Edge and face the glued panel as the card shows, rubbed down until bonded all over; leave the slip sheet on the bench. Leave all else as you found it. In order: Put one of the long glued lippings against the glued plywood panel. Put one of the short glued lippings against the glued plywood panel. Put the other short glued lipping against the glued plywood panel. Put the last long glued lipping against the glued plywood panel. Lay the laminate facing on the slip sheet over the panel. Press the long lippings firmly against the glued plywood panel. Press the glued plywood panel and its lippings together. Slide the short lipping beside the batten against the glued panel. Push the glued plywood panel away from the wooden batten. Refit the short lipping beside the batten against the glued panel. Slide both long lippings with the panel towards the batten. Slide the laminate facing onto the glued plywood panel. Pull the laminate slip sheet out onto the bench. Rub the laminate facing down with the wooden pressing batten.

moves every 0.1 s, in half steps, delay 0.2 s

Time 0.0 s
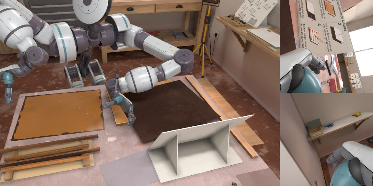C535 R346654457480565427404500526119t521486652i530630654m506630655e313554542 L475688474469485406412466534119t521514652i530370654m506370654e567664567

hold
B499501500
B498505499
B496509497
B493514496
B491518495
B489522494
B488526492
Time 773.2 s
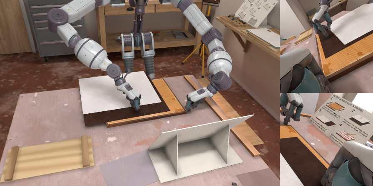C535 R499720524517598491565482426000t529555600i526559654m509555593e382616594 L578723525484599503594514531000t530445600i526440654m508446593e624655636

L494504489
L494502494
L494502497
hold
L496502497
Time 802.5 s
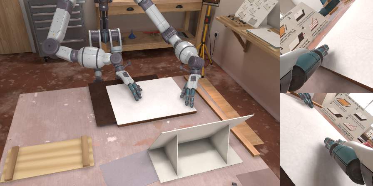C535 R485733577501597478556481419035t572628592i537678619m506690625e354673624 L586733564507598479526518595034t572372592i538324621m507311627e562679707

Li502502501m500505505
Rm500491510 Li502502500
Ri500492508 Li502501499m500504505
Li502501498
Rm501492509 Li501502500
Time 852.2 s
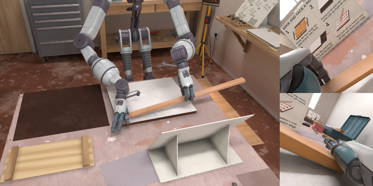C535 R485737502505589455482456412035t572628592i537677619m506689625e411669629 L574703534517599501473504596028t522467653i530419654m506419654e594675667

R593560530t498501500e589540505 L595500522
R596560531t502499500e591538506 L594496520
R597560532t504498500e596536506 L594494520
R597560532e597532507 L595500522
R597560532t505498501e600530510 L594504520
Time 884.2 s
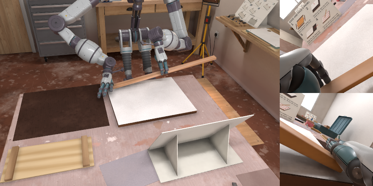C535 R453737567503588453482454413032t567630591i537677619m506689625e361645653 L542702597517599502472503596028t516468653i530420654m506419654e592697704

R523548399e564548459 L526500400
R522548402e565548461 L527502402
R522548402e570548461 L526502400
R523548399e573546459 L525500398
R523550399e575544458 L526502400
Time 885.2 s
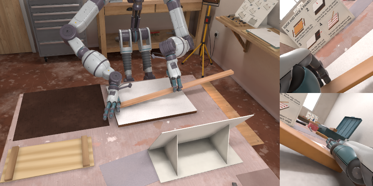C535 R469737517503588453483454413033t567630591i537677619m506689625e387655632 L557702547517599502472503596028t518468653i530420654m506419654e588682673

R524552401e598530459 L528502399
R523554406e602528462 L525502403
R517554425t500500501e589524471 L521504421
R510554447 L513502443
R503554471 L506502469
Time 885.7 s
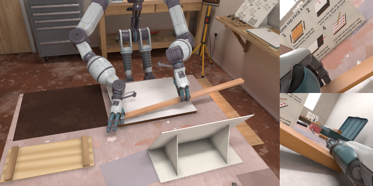C535 R476737494503588453483454413033t567630591i537677619m506689625e405656621 L564702525516599502472503596028t518468653i530420654m506419654e584670657

Rt500499501
R494554492497504511500
L500504491
Rt500500501
hold
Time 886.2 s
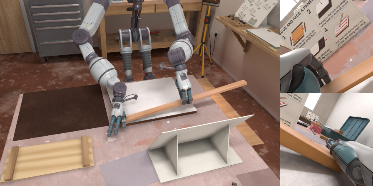C535 R476737493503588453482454413033t567630591i537677619m506689625e408656620 L565702523517599501472504596028t518468653i530420654m506419654e584669655

hold
R512554501t499500500 L517506498
R532554505t498500500 L538506503
R565554515t498500500 L567506512t504471491
R588554525t498500500e572536498 L590504520
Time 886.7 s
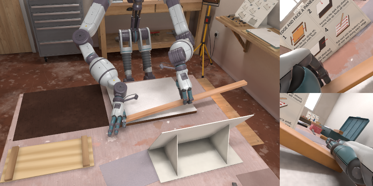C535 R479737493504588453482455413032t566630591i537677619m506689625e409657620 L567702524517599501473504596028t521468653i530420654m506419654e586669657

R598552531t499501500e580536496 L601502523
R599552533t500500501e584538500 L601502523
R597554532e586540504 L599502524
R594554532t500499501e589538505 L599504524
R595554533t501499501e592536507 L599504524t502472491
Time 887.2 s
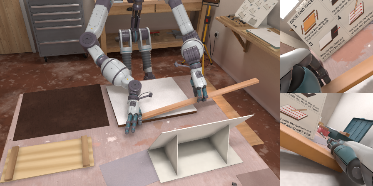C535 R506737501504589454482456412032t565631591i537677619m506689625e422661618 L594702532517599501472504596028t521468653i530420654m506419654e600671666

R595554533e595534508 L601502523
R598554534e598532509 L601502523
R598554534e601532512 L601504523
R595554533e605528514 L599502524
R595554533e609524517 L599502524
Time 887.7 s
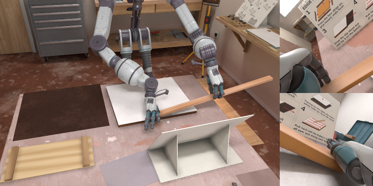C535 R529737508504589454482456412032t565631591i537677619m506689625e439665617 L617702539517599501472504596028t520468653i530420654m506419654e614670676

R595554533e611522518 L602502525t501472491
R596556535t502499501e615520520 L600506526
R595556533 L599504524
R595556533 L601502523
R595556533t502499501 L601504523e545478528
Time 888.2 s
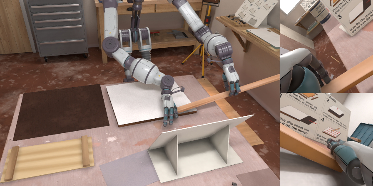C535 R557737517505589455482456412032t566630591i537677619m506689625e460668619 L645702548517599501472504596028t520468653i530420654m506419654e625667684

R595556533t502498501 L602504525
R593556534t503498501e634492535 L599502524t500472491i499517495
R588556533e634482535 L594502523
R565556529t505498501e612488536 L569504520
R537554530e575502535 L541506521
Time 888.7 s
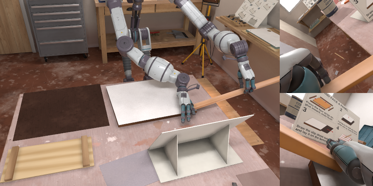C535 R579737524505589455482456412033t566630591i537677619m506689625e484665623 L668702555517599501472504596028t520468653i530420654m506419654e635662691

R505554547 L510504536
R484554568t502499500 L488500554
R473554585 L476502574
R469554596e461544530 L472500583
R469552598t499500500e461542530 L470502584t500472491
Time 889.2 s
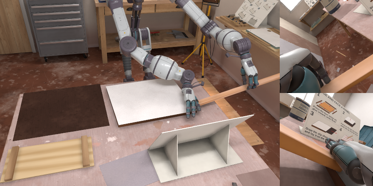C535 R582737537504590456481457412033t569629591i537677619m506689625e480670625 L670702569517598501471505596028t519468653i529419654m506419654e640664706

R469552598e465540532 L471504581
R469552598t499500500e469538535 L469506582
R469552598e471536536 L469504582504502503500
R469552598t500500501e477536537 L470504584
R469550598e480536538 L468504585
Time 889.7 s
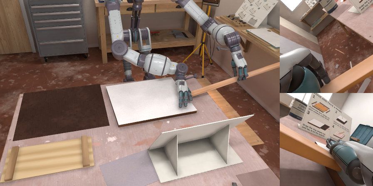C535 R574737561504590456480457412032t566630590i537677619m506689625e465678630 L663702593518598500471505596028t518468653i529419654m505419654e645665731

R470550600e481534537 L470504584
R469550598e484532538 L470504584
R469550598t501499501e487530539 L470504584
R467548599t501499501e488530541 L468504585
R467548599e490530541 L468504585t500472491
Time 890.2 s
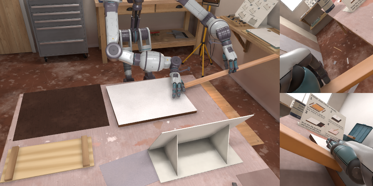C535 R566737587504590456481458412032t567630590i537677619m506689625e455684636 L655701619517598500471505596028t518468653i529419654m505419654e648659755

R470548600e495530541 L468504585
R470548597e497528540 L468504585
R471546595e498526539 L471504581
R476546578e505524538 L476502565
R481546558e506524542 L482502543
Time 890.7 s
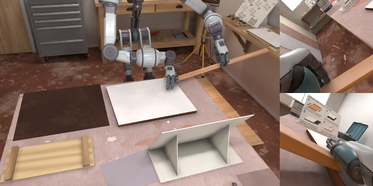C535 R559737608505590457480458411032t567630591i537677619m506689625e448690644 L648702640517598500471505596028t517468653i529419654m505419654e648650779

R488546533e511520533 L490504519
Re517512518
R497546511 L496504497
Rt501499502
hold
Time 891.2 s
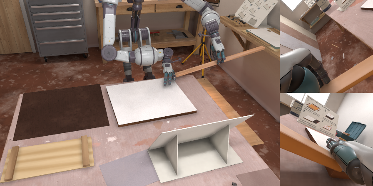C535 R557737615505590456480458411032t566630591i537677619m506689625e446693649 L646702646517599501471504596028t516467653i529419654m505419654e646648785

R497540506e517510516
R496534505t500499501e515514524 L498502496
R496520505t500499501e512516530 L498500496
R497504506t501499501e509518534 L496496497
R496488505489498513500e505518536 L496492497
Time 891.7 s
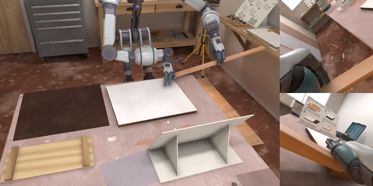C535 R557736616502590456481457412033t566630592i537677619m506689625e445695652 L646701646517599501471504596028t516467653i529419654m505419654e646648785

R491470500t503499500e497516538 L497488499
R473452492t501500499e478518548 L498478501
R452444487t502500499e457522564 L498472501
R428440480e437512552 L495472498
R415434473t503499500e427502537 L492472493502496499500t506474492m501512496
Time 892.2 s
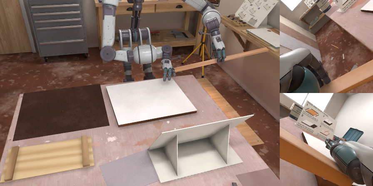C535 R549724613499588452484453413034t570629592i537677619m506689625e440700664 L645695646516599501472504596028t513467652i529420654m506417655e648645784

R410434471e423494525 L479482477500486500500
R408440472 L465498464501476502500
R408452468498496501500 L453508455499470503500
R410464467499494503500e400464483 L448512449498466501500t507473492
R403474468497492504500e390452481 L441514445498464501500
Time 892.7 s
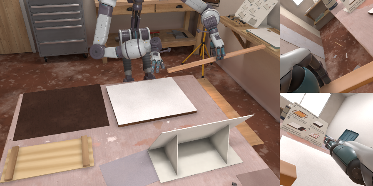C535 R528708606499587451486452414035t572628592i537677619m506689625e418697669 L639692639515599503457504590028t514467652i530421654m507418655e647654773

R395478465496490502500e375438487 L438514440498462501500
R389482462496488502500e365424493 L435516437498460501500
R387482463496488502500e364412495 L435516437498460501500
R390484464496488502500e368400498 L435518437498460501500
R390482464498488501500e374388501 L436516439498462501500
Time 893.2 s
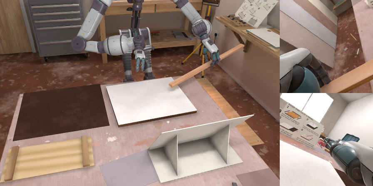C535 R499702595502586449496449414035t572628592i537677619m506689625e385679665 L622696623511599505428504569028t515468652i530420654m507418655e631679743

R389482462498488501500e380374505 L438516440498462501500t507472492
R390482464496486502500e388364507 L441518441498460501500
R402482466496488502500e409372508 L455514449498464501500
R418486474498490501500e431390507 L473510462498470501500e410538442
R428486475498492501500e445398507 L488508473498474501500e377550457
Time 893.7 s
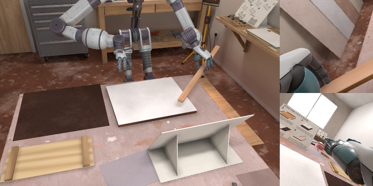C535 R471697585506584447507446416035t572628592i537677619m506689625e354645666 L607700607507600506408504539028t516468653i530420654m507419655e611691716

R420488473498492501500e447386508 L494512476497472499500e362548458
R402482466498490501500 L502510474498466496500e370532451
R394482463498488501500 L506512472498462496500e383516447
R400482465496488502500 L508512473498460496500e397504444
R420484473496490502500 L510510472498460496500e413494442
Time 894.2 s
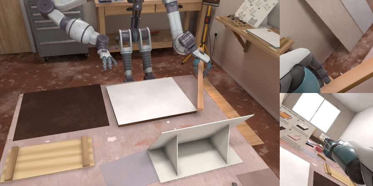C535 R444692576511583445516444419035t572628592i537677619m506689625e341612668 L606702598504600505400504506028t517468653i530420654m507419655e578700702

R445490482498494501500 L510512472496460497500e422488442
R470496491500496500500 L512514464498464496500e443482440
R486500496 L514514450498470496500
L518516427499480498500e510464434
L524520408499490498500t506472491m499510496e546454430
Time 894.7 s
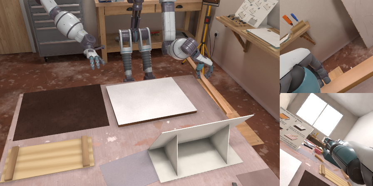C535 R434690572513583445521444420035t572628592i537677619m506689625e338594669 L609705589504600504403505475028t517468653i530420654m507419655e561696685

L528522395e553446424
L528524387e543438418
L528524383e533428412
L528522383e519416408
L524522392e522410414
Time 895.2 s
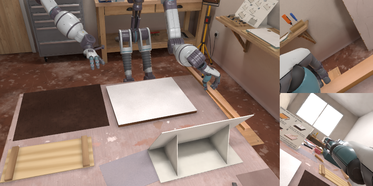C535 R434690572513583445520444420035t572628592i537677619m506689625e338595669 L616711560505600505405506471028t517468653i529420654m505419654e572679662

L519522404e522404418
L513526427e514418436
L502526453e508444460
L495528478e503472480
L491528491e501488493
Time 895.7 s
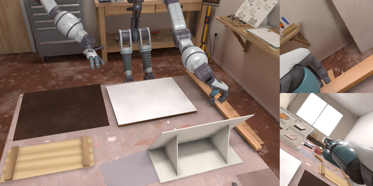C535 R434690572513583445520444420035t572628592i537677619m506689625e338595669 L620719537505600505405506471028t518468653i529420654m505419654e575655642

L489524497e504496498
L493518499e504500500
L496508500e504500500
Le502500499
hold
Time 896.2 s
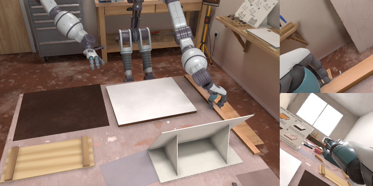C535 R434690572513583445520444420035t572628592i537677619m506689625e338595669 L618723536505600503404505471028t518468653i529420654m505419654e576653641

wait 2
L500502500
L500500500
L499498498
L497498495
L495498491
L494498489
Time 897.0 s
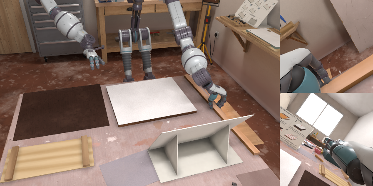C535 R434690572513583445520444420035t572628592i537677619m506689625e338595669 L618723536504600503404505471028t518468653i529420654m505419654e576652640

L494498489
L495498491e501478486
L498500492e505480488
Le504486491
L499502498t504472492i500518494
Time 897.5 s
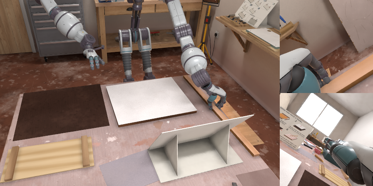C535 R434690572513583445520444420035t572628592i537677619m506689625e338595669 L617723534505600503404505471028t518468653i529420654m505419654e575647637

hold
L500504500
Le506498499
hold
R502500499
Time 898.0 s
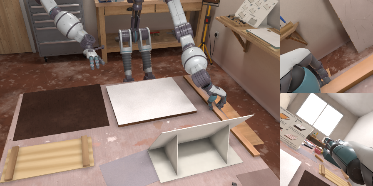C535 R434690573513583445520444420035t572628592i537677619m506689625e338595669 L617723533505600503404505471028t517468653i530420654m505419654e576646636

hold
L500500500
hold
hold
hold
L500498500
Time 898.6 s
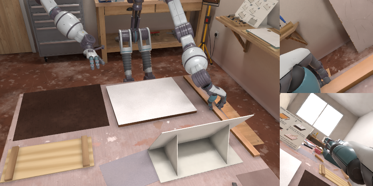C535 R434690572513583445520444420035t572628592i537677619m506689625e338595669 L617723533504600503404505471028t517468653i530420654m505419654e576646636

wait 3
Lt503474493i500516495m501509497
L500500500t501487497i500508497m500504498
Lt500500499i499500500m499500500
Lt500501500i500499500m500499500
Lm500499500
Li500499500
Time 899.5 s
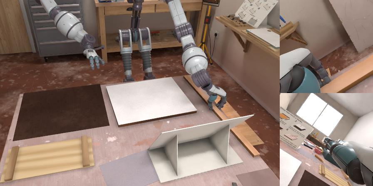C535 R434690572513583445520444420035t572628592i537677619m506689625e338595669 L617723533504600503404505471031t517470653i529419654m505419654e576646636

Lt500501500i500499500m500498500
Lt501504500i500494500m500494500
Lt503508500i500490500m500491500
Lt503509500i500488500m500489500
Lt503509500i500489500m500489500
Lt502510500i500489500m500489500
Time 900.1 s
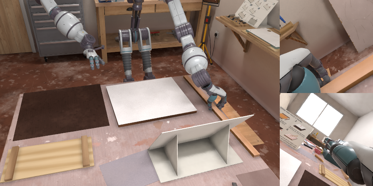C535 R434690572513583445520444420035t572628592i537677619m506689625e338595669 L617722533504600503404505471045t519476653i530411655m505411655e576646636

Lt501510500i500489500m500489500
Lt500511500i500489500m501489500
Lt500511500i500489500m501489500
Lt500512500i500489500m500489500
Lt500509500i500491500m500491500
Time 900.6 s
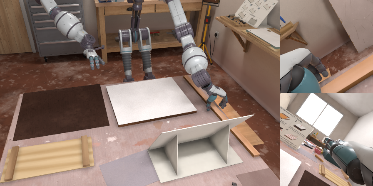C535 R434690572513583445520444420035t572628592i537677619m506689625e338595669 L617722533504600503404505471078t521491653i530393655m506393655e576646636

hold
hold
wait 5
L500498500
L500490500
L500478500
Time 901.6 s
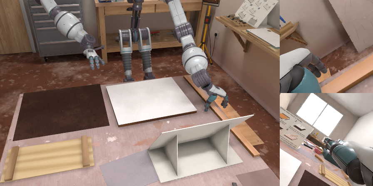C535 R434690572513583445520444420035t572628592i537677619m506689625e338595669 L617722533504600503404505471099t521502653i530382655m506383655e576646636

L500470500
L501468502
L498466505499502498500
L495466512498508496500
L492468523498516492500
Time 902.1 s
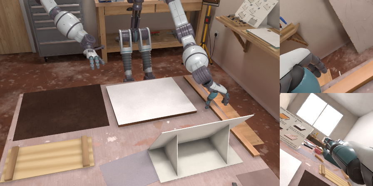C535 R434690572513583445520444420035t572628592i537677619m506689625e338595669 L617714534505600503404506472099t521502653i530382655m506383655e579650639

L488468536496524488500
L482468548494530485500
L478466557495534482500
L477464562493540479500e566564598
L475462568492544477500e576554604
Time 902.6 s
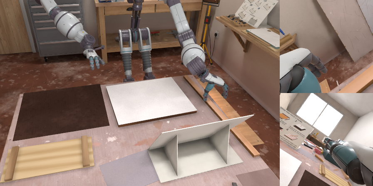C535 R434690572513583445520444420035t572628592i537677619m506689625e338595669 L613705544517598495402517494099t521502653i530382655m506383655e590670659

L475462572493544479500e576542604
L474462570493544479500e577528602
L476460570490546478500e580514600
L476462570490546478500e581504602
L477462571493544479500e582492599
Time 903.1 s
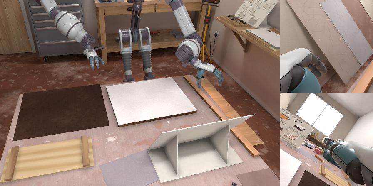C535 R434690572513582445520443420035t572628592i537677619m506689625e338595669 L608695560532592479411537528099t521502653i530382655m506383655e611680687

L477462571493544479500e583480596
L479462570491546480500e584470598
L480464565491544480500e581462593
L482466560492540481500e574456583
L486476546494530485500e554462562
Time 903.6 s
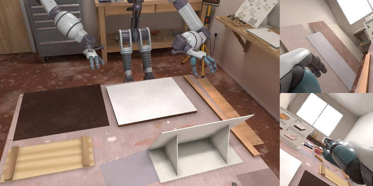C535 R434690572513583445520444420035t572628592i537677619m506689625e338595669 L602683578537582457439557556099t521502653i530382655m506383655e633674713

L490484528495520491500
L497494511
L501498502
hold
hold
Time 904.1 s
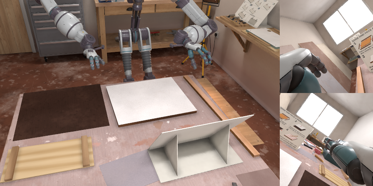C535 R434690572513583445520444420035t572628592i537677619m506689625e338595669 L599678586535577446457564564099t521502653i530382655m506383655e641668723

hold
hold
hold
hold
hold
